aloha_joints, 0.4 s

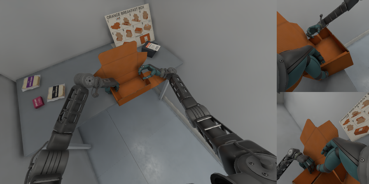R joints 32 22 -4 51 123 -78 -29, 619 -236 899, -18 98 -7, 90 20 39, 40, tips 16 19 125, 21 74 126, 4 75 125, -11 64 122. L joints 52 12 -46 73 65 -75 -37, 600 -16 855, 1 0 -100, -23 97 0, 26, tips 15 -24 124, 21 -62 125, 4 -66 125, -13 -69 121. Torso joints 288. Base. Camera 222 -28 1436, 45 -20 -87, -41 -91 0
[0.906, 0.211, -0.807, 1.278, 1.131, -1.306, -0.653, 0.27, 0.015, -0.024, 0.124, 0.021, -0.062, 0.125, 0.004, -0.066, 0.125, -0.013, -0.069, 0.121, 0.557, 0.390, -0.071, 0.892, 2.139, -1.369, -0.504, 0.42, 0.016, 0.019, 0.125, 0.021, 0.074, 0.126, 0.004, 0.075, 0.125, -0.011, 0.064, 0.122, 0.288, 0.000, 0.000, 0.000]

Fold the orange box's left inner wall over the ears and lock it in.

[0.875, 0.240, -0.801, 1.313, 1.158, -1.274, -0.774, 0.04, 0.016, -0.037, 0.121, 0.020, -0.053, 0.122, 0.004, -0.063, 0.124, -0.013, -0.068, 0.121, 0.530, 0.385, -0.068, 0.899, 2.140, -1.365, -0.503, 0.54, 0.008, 0.007, 0.124, 0.021, 0.074, 0.126, 0.004, 0.075, 0.126, -0.013, 0.063, 0.122, 0.287, 0.000, 0.000, 0.000]
